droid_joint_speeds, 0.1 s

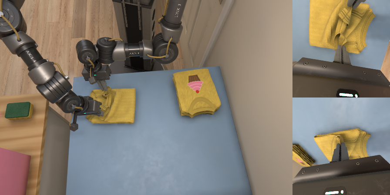R joints 74 -3 -117 56 -46 18 -38, 520 33 825, -17 32 -93, 20 -91 -35, 3. L joints 23 1 -70 94 14 -110 64, 397 8 826, 22 24 -94, 22 -96 -19, 2. Torso joints 848. Camera 746 318 1687, -38 -12 -92, -27 96 -1

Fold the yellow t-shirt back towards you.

[-0.13, 0.15, -0.01, -0.18, 0.27, 0.36, -0.37, 0.99, 0.11, -0.26, -0.07, -0.48, -0.02, -0.09, 0.09, 1.00, 0.000]
